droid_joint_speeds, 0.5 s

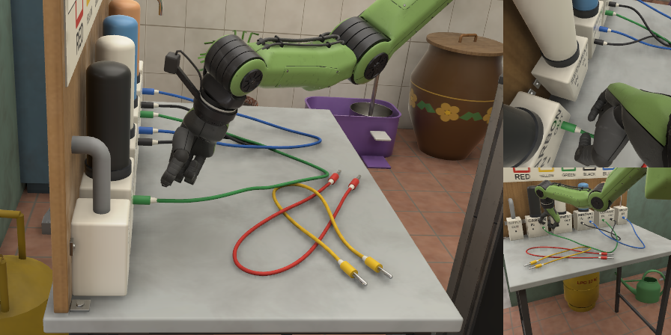R joints 38 25 58 -90 142, 606 -464 849, 60 -6 -80, -70 -52 -49, 13, tips 18 27 106, 17 67 108, 6 43 74, -10 40 66. Torso joints 720. Base. Camera 1356 91 1317, -80 -43 -41, -51 85 9

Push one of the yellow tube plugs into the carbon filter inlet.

[-0.47, -0.04, 0.86, -0.09, -0.84, 0.86, 0.000, 0.000, 0.000, 0.000, 0.000, 0.000, 0.000, 0.000, 0.000, 0.000, 0.000, 0.000, 0.000, -0.001, 0.000, 0.002]
